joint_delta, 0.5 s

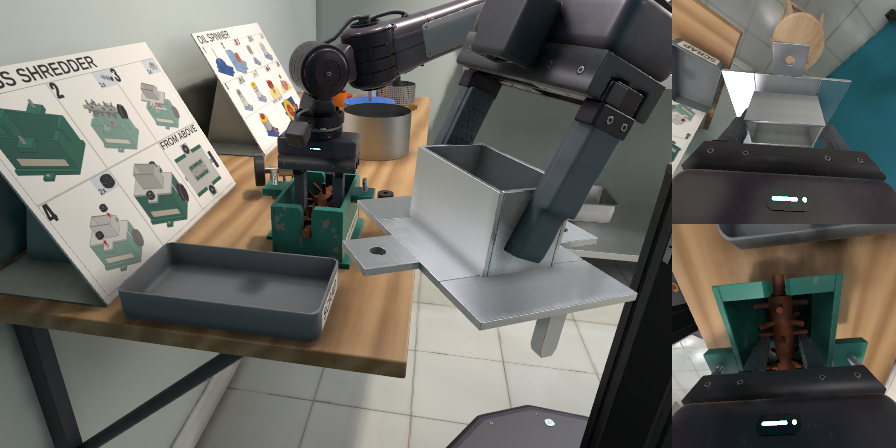R joints 3 0 -7 75 -1 -79 123, 458 -179 48, 0 0 -100, 90 -43 0, 42. L joints -13 4 6 119 -36 -82 39, 448 233 233, 39 3 -92, -9 100 0, 86. Torso joints 946. Base. Camera 602 479 351, -23 -87 -43, -97 25 1

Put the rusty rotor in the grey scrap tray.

R501500500499500500500474 L500499500501500499500488 B500500500
